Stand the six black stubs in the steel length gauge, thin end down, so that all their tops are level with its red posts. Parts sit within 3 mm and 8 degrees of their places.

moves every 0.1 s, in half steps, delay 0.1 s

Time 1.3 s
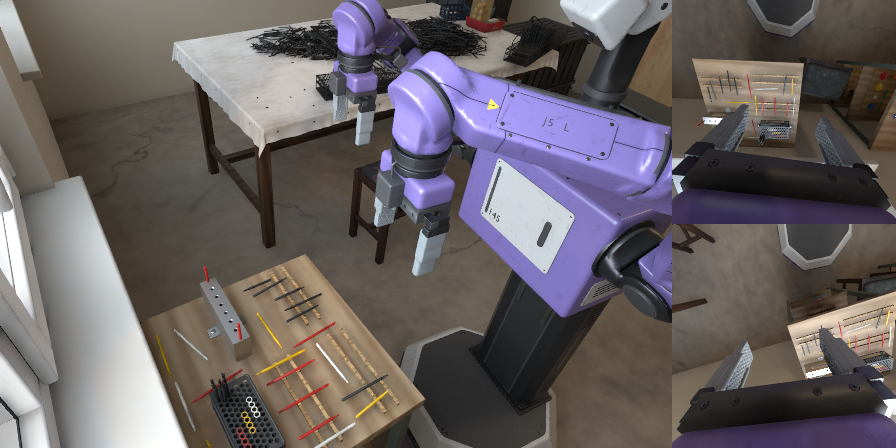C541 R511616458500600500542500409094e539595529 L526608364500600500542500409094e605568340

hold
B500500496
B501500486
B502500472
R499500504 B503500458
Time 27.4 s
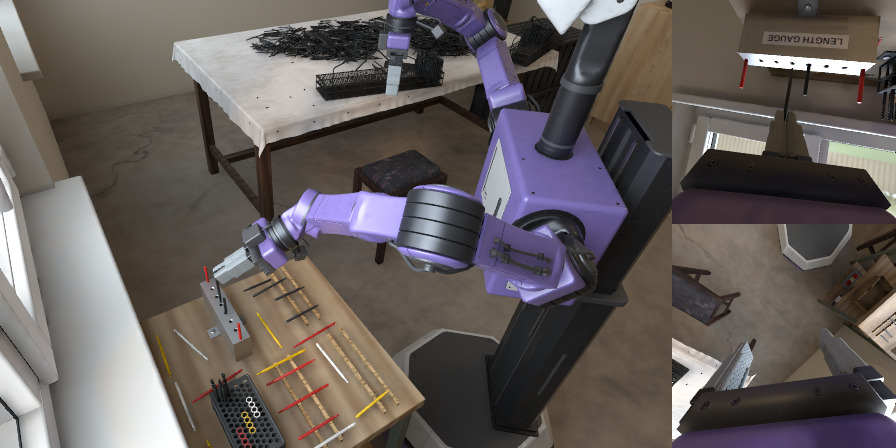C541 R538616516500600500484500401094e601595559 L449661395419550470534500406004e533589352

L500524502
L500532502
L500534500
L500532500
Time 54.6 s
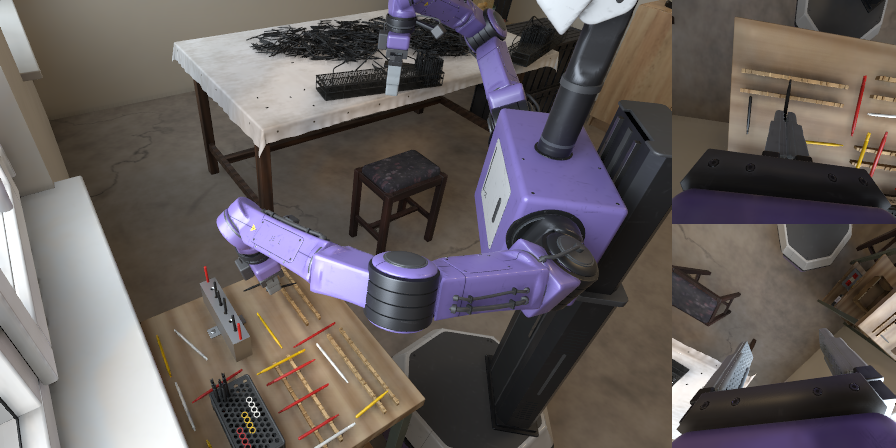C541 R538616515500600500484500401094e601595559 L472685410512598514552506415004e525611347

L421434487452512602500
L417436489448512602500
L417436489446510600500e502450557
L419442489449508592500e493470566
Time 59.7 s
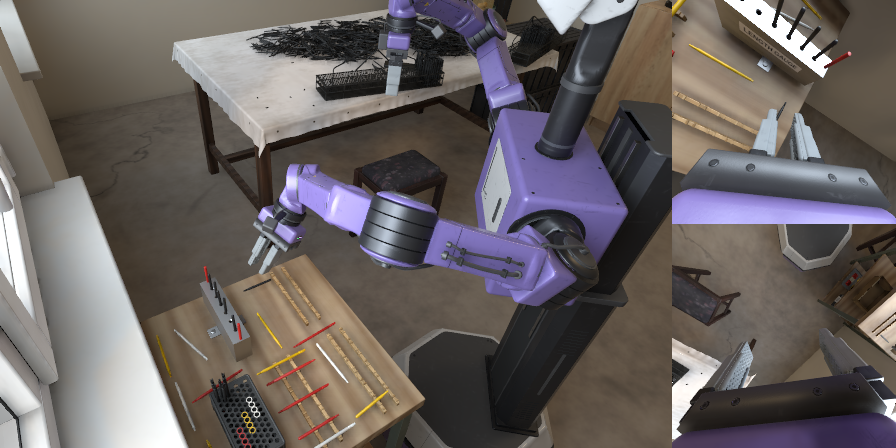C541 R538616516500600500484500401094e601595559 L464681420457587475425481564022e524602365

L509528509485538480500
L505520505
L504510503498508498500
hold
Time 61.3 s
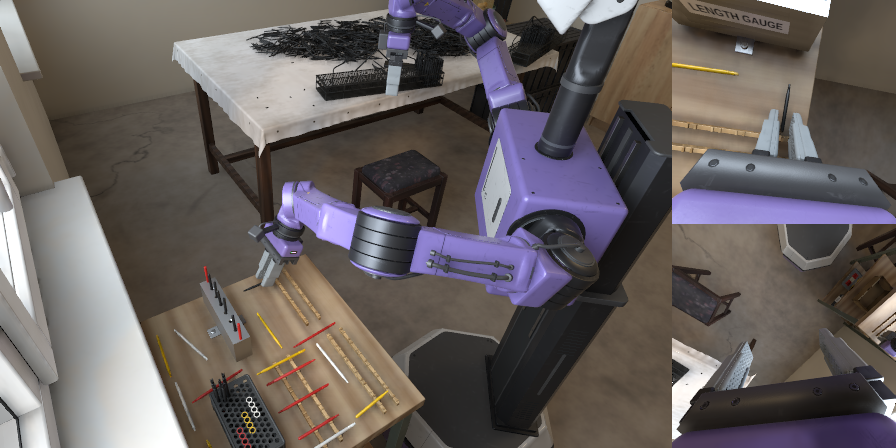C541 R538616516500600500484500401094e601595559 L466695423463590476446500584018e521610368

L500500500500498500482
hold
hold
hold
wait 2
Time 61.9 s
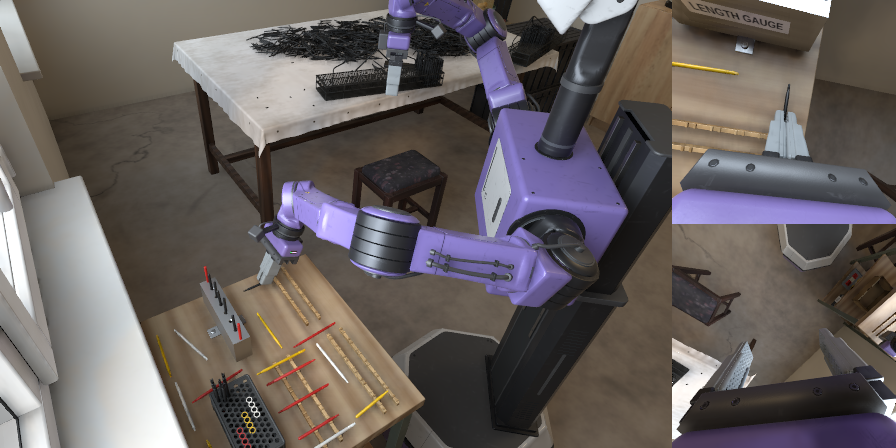C541 R538616516500600500484500401094e601595559 L465695423463590476445500583004e521610369

L501488496e501500490
L499476490502494502500
L497462479508478513500
L494456471517458523500
L493456465526438534500e516460474
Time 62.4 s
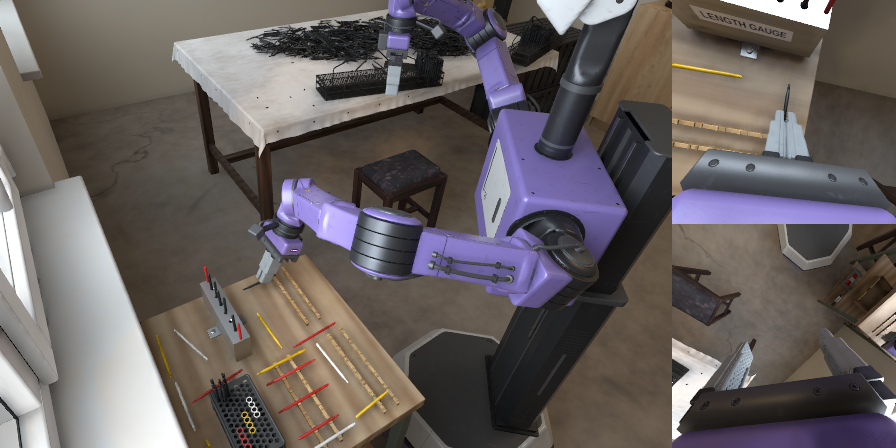C541 R538616516500600500484500401094e601595559 L465692422462589476442497581004e521609367

L491460464533424541500e515462478
L491464462538418548500e517464480
L489466464544416550500e517464482
L491468462547418551500e519466482
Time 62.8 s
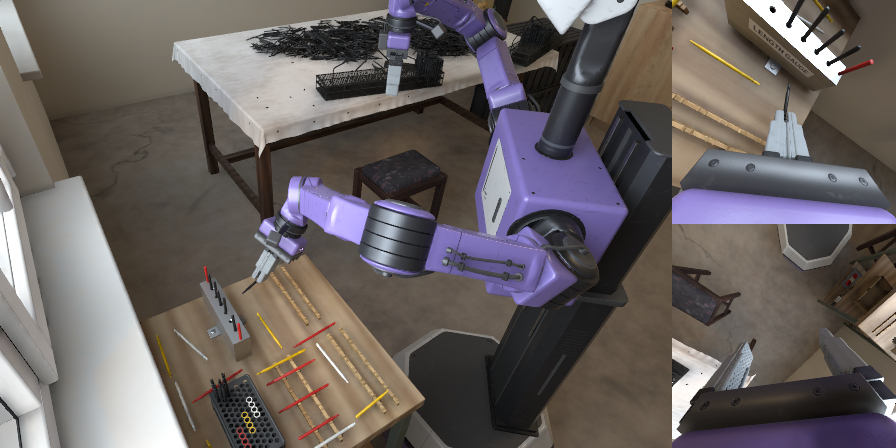C541 R538616515500600500484500401094e601595559 L464685416453584474418469549004e524602362

L491468462551420552500e519468482
L491470462554424550500e517474480
L491470462556426550500e517476480
L491470462558428550500e515480478
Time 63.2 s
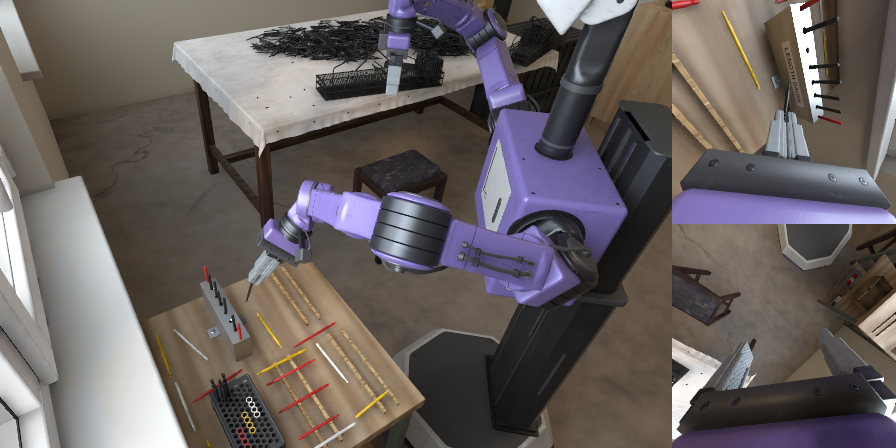C541 R538616516500600500484500401094e601595559 L462679409441576472422437495004e527596359

L489470460561430553500e515484476
L489472460565432553500e514490472
L489474460567434554500e512494471
L491474460569438554500e513498467
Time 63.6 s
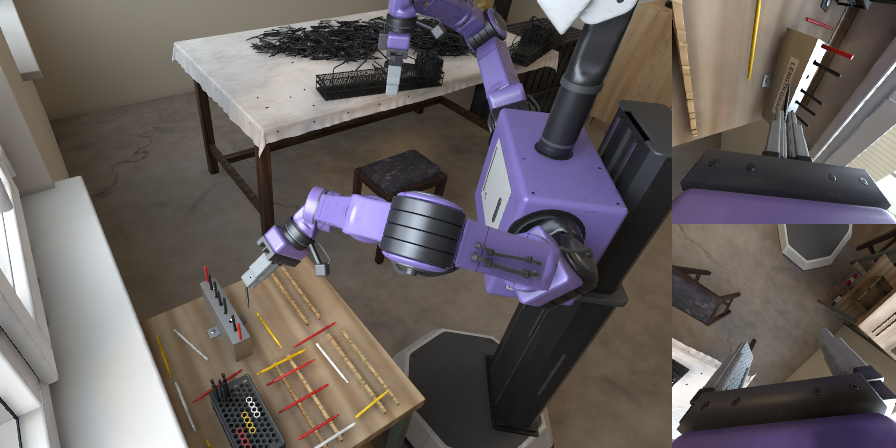C541 R538616516500600500484500401094e601595559 L461675404432567471451429450004e530593355

L491474460571440554500e511502465
L490474458573444555500e512508459
L490476456574448553500e510514457
L488478454570456548500
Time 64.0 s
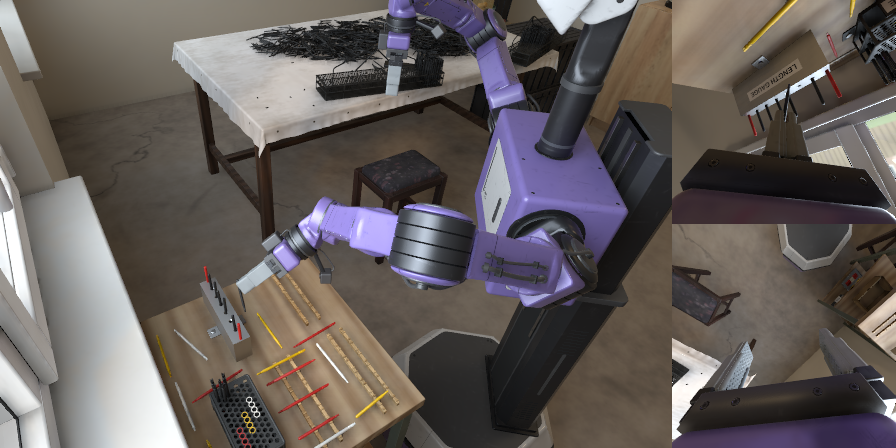C541 R538616516500600500484500401094e601595559 L459670396422555470503455411004e532594349

L488482452561464541500
L488492458542476530500
L489502466524486517500
L493506479511494508500
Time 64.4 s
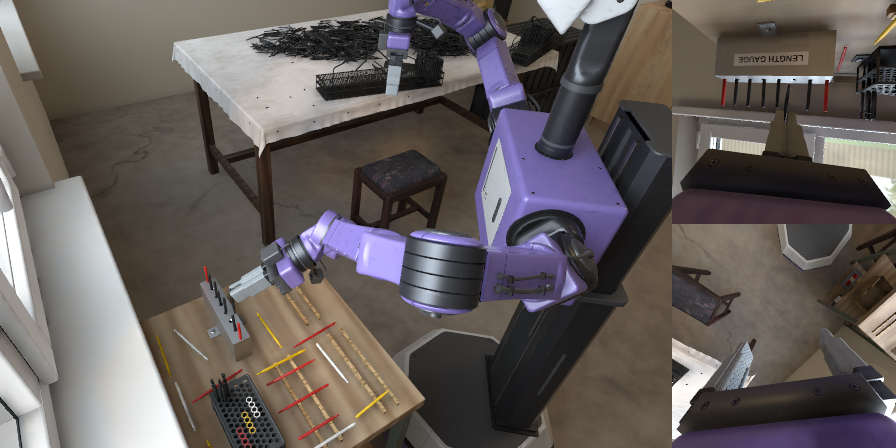C541 R538616515500600500484500401094e601595559 L457667388416545470531494405004e534597341

hold
hold
hold
hold
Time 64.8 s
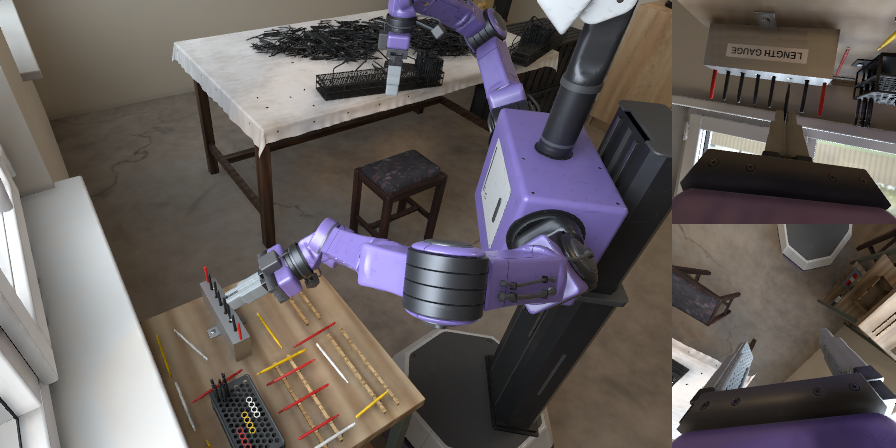C541 R538616515500600500484500401094e601595559 L456667385416544470534500406004e534598339

L500512502498498500500
L502522502
L502536500
L500538500
L500534498
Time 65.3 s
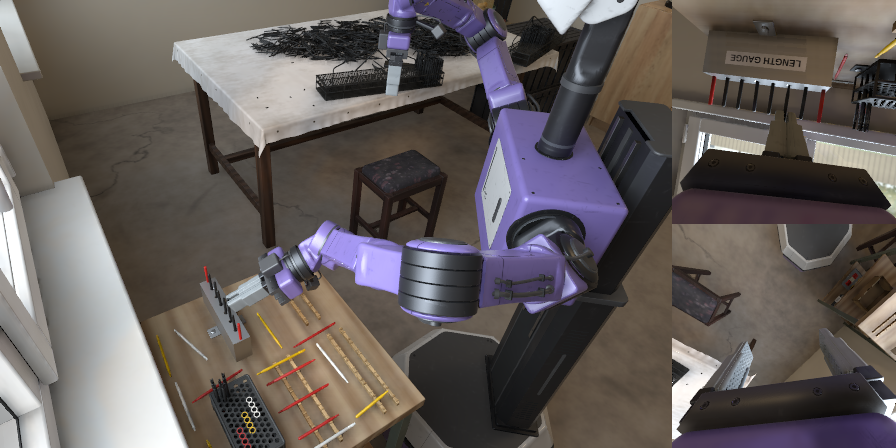C541 R538616515500600500484500401094e601595559 L456670385416544469535499406004e533599341

L500524500
hold
hold
L500502500
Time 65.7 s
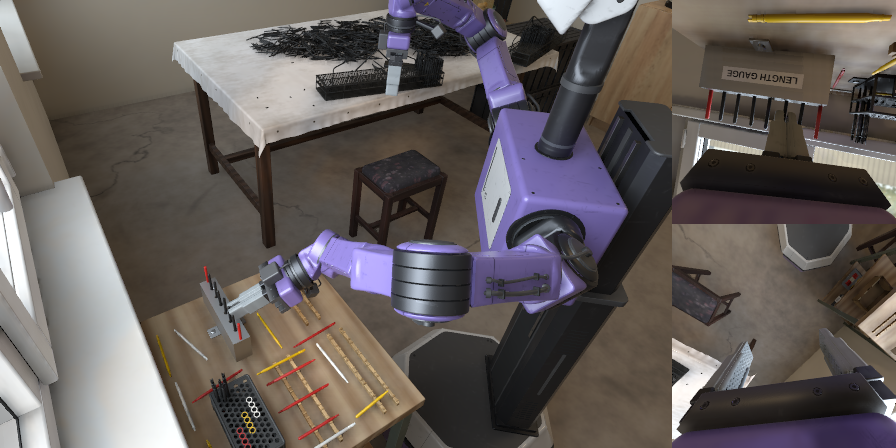C541 R538616515500600500484500401094e601595559 L456675385416544468535499406004e531601342

hold
hold
L500502500500500500510
L500502500500500500509
hold
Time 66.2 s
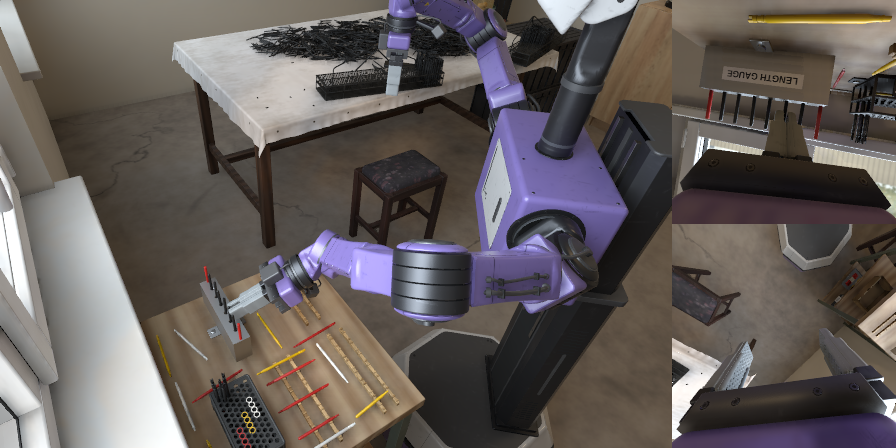C541 R538616516500600500484500401094e601595559 L456675385416543468535499406004e531601342

hold
hold
hold
hold
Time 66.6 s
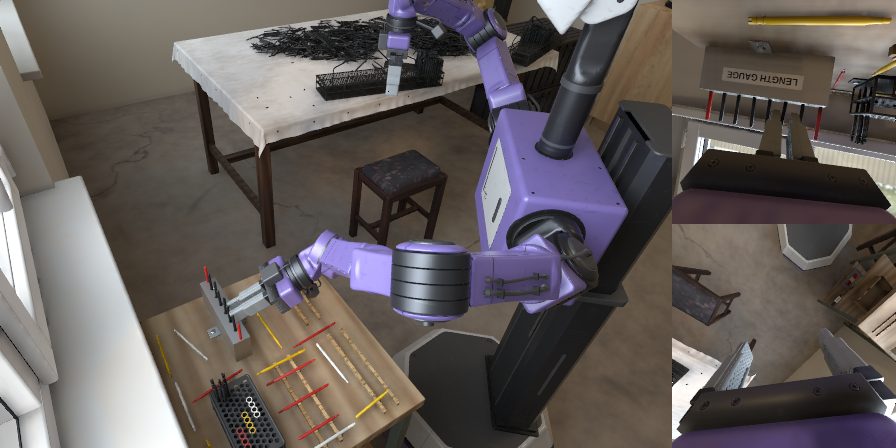C541 R538616516500600500484500401094e601595559 L456676385416544468535499406013e531601342

hold
L506494503
L514486504
L527476510
L537466513500500500527e514484488
L546452518e518478486
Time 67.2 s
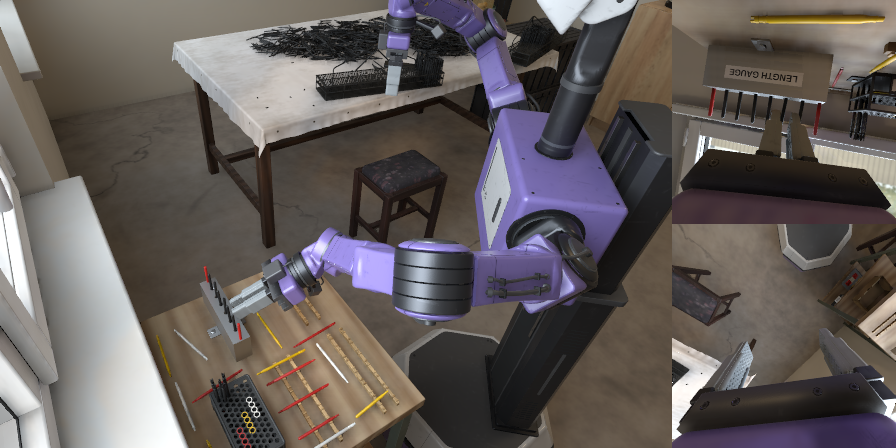C541 R538616515500600500484500401094e601595559 L458674386416544469535499406013e532600342

L552442519
L550440517
L542446516
L531460510
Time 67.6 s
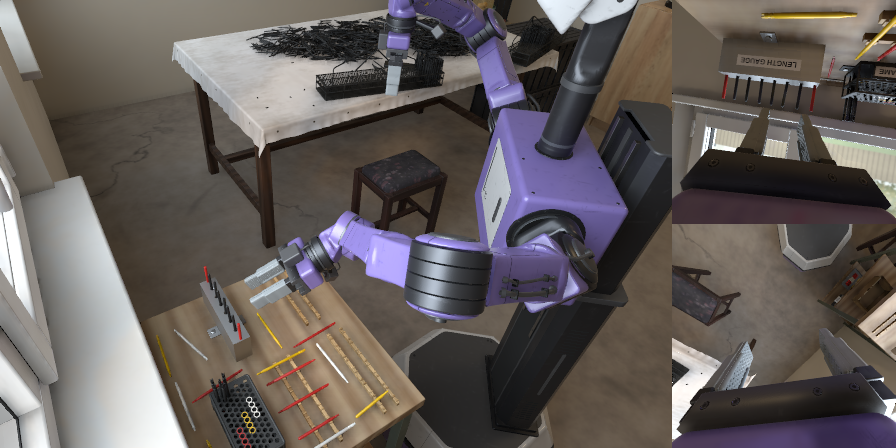C541 R538616515500600500484500401094e601595559 L466665389416543469534499406040e536595339

L519472507
L510484503
hold
hold
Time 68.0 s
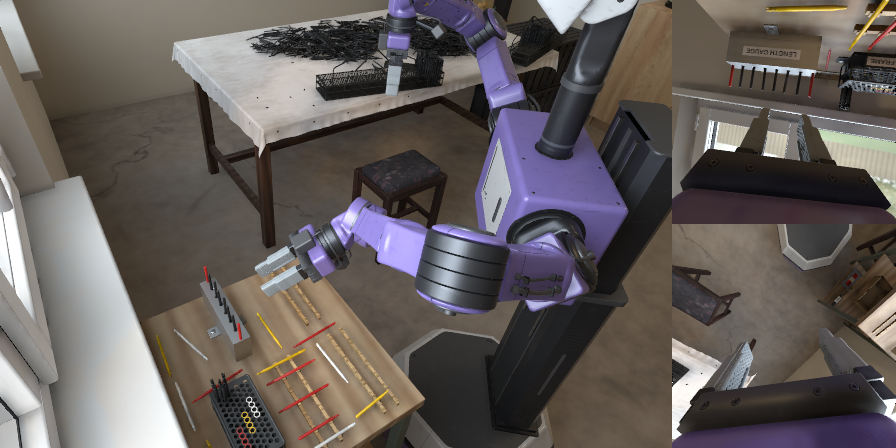C541 R538616516500600500484500401094e601595559 L470659390416544469534499406040e538592339

hold
hold
hold
hold
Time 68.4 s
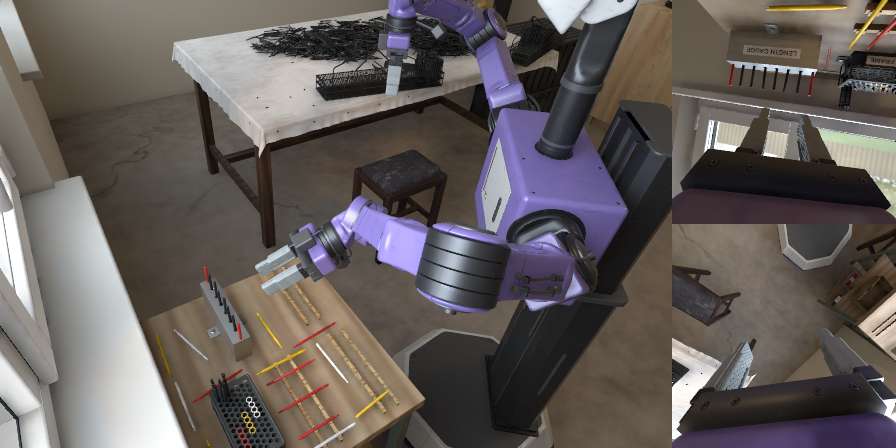C541 R538616516500600500484500401094e601595559 L471659391416544468535499406040e538592339

hold
hold
hold
hold
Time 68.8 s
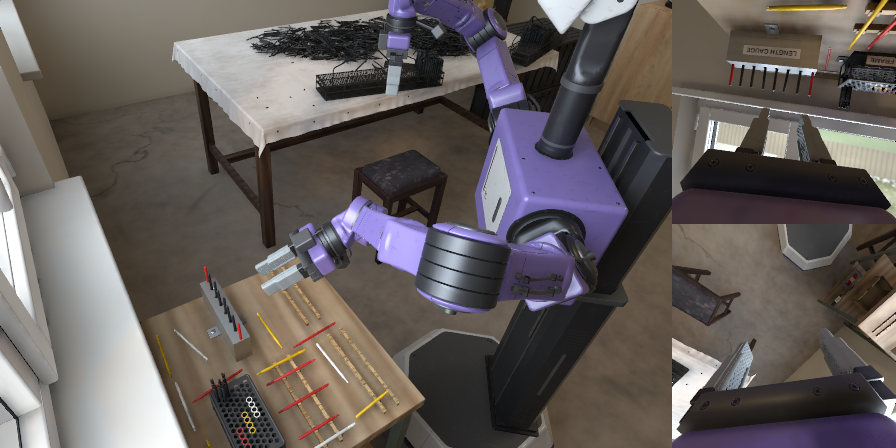C541 R538616516500600500484500401094e601595559 L471659391416543468535499406040e538592339

done
